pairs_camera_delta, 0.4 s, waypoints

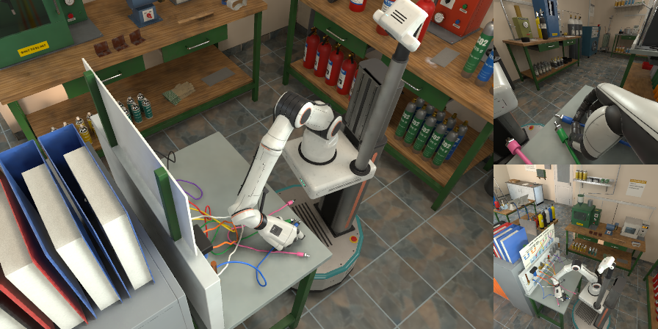R 183 267 1618, 32 19 93, 80 47 -38, 0, tips 25 59 154, 26 79 157, 9 62 92, -14 58 82, -30 58 75. Base. Camera 1409, 1 -64 -77

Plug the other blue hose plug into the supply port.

position x=+1 y=-6 z=-8 thumb thumb_x=+1 thumb_y=+7 thumb_z=-3 index index_x=+1 index_y=-6 index_z=-3 middle middle_x=+0 middle_y=+2 middle_z=-2 ring ring_x=-1 ring_y=+2 ring_z=-3 little little_x=+0 little_y=+1 little_z=-2 | base forward=+0 left=+0 turn_left=+0.0
